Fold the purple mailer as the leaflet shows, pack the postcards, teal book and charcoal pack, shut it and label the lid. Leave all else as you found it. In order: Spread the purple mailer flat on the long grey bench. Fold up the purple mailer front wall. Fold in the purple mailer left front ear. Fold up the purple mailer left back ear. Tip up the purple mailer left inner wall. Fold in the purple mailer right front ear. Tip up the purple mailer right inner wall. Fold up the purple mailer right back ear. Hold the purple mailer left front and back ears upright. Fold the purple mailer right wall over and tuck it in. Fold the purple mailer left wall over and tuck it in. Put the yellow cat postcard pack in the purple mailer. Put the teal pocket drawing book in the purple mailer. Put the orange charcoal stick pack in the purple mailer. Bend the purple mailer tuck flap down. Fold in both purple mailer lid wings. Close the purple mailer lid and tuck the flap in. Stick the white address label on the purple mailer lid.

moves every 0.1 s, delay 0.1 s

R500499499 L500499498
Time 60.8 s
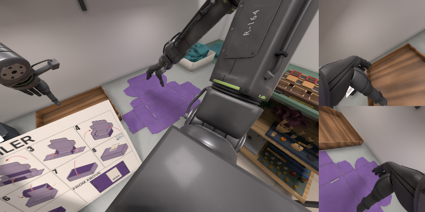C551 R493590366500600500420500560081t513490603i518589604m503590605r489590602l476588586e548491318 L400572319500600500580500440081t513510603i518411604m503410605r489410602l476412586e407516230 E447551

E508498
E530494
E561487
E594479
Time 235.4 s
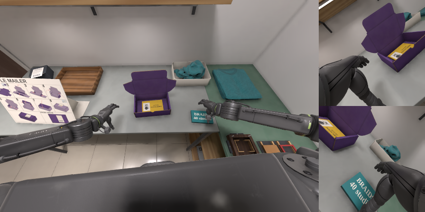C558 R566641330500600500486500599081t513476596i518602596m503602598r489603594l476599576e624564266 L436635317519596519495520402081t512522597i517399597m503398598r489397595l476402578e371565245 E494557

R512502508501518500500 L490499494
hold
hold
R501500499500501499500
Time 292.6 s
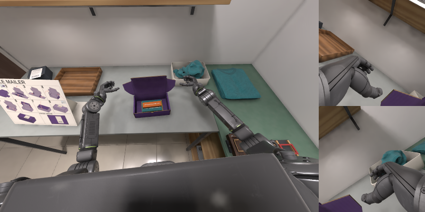C558 R537625380415526546548500588050t512508605i518571606m503571605r489571602l477573592e594609271 L429625368573526564566500425050t512492604i517429605m503429605r490429602l477427592e426624250 E494557

hold
R500499499
hold
L499500499
hold
hold
L499499498
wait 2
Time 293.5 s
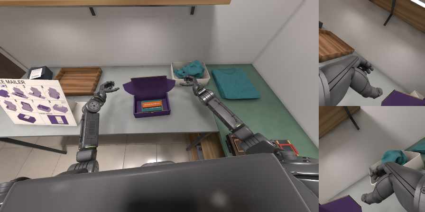C558 R538626380415526546548500588050t512508605i518571606m503571605r489571602l477573592e594609271 L429625368573526564566500425050t512492604i517429605m503429605r490429602l477427592e426623249 E494557

hold
R487499500 L513499501
R473499501500499500500 L526500503500499500500e512503502
R462499500 L538500504e514503503
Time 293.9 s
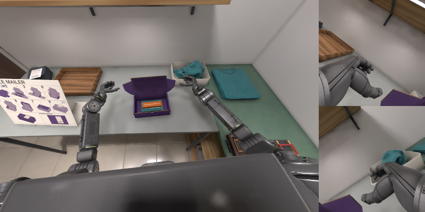C558 R536626380415526546548500588050t512508605i518571606m503571605r489571602l477573592e593609271 L430625368572526564566500425050t512492604i517429605m503429605r490429602l477427592e427624249 E494557

R458499497 L542499504e512502503
R457499495 L543499504e513502504
R459499494e469515501 L542499503e510501505
R470499495e478511501 L531498502e492498504
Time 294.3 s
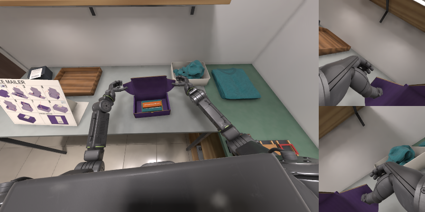C558 R523626380415526546547500588050t512508605i518571606m503571605r489571602l477573592e584614272 L443626370572526565567500426050t512492604i517429605m503429605r490429602l477427592e431625250 E494557

Re487505501 L518498501e473492504
Le458488505
Le454484506
Le456482508
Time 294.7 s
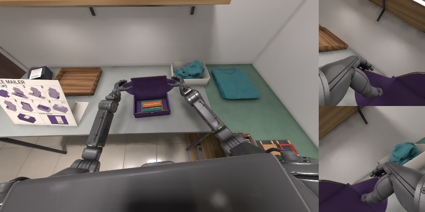C558 R517625379415526546547500588050t512508605i518571606m503571605r489571602l477573592e579617272 L449625371572526565567500426050t512492604i517429605m503429605r490429602l477427592e426623251 E494557

Le459480509
Le462479511
Le464477512
Le466475514
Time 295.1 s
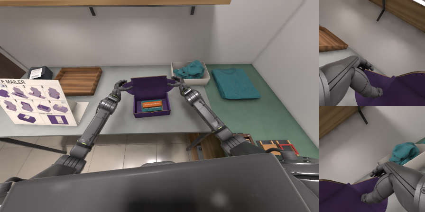C558 R517625379415526546547500588050t512508605i518571606m503571605r489571602l477573592e579617272 L450625371572526565567500426050t512492604i517429605m503429605r490429602l477427592e413618253 E494557

Le467473515
Re505496504
Re511491508 Le484485509
R500499499e517486512
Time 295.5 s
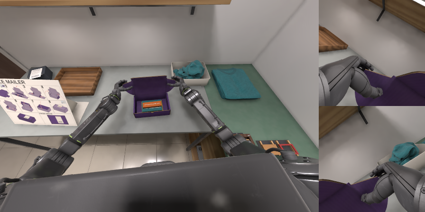C558 R517625379415526546547500588050t512508605i518571606m503571605r489571602l477573592e579617272 L450625371572526565567500426050t512492604i517429605m503429605r490429602l477427592e404610257 E494557

Re520483514
Re520481516
Rt501502500i500498500m500498500r500498500l500499500e519480516 Lt500498500i500503500m500502500r500502500l500503500
R499499497501501500500t501507500i500493500m500492500r500492500l500493500e513486511 L502500497500499500500t500492500i500508500m500508500r500508500l500508500
